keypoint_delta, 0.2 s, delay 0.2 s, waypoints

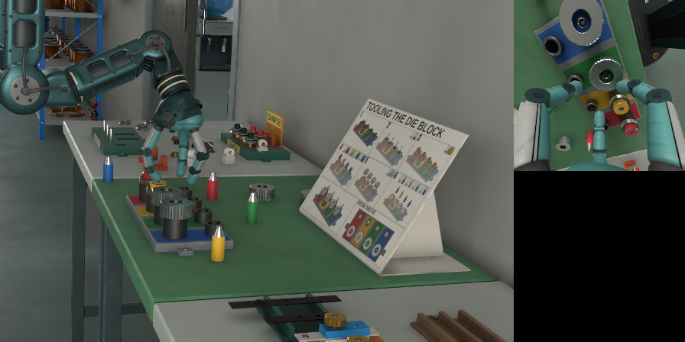R -133 386 1572, 0 100 -1, -80 1 60, 60, tips 0 -38 152, 33 19 152, -33 19 152. Base. Camera 1296, 1 23 97, 100 -6 0

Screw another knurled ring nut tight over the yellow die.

R581502618515502523483500480t500499500i501501500m500500500 B500500500
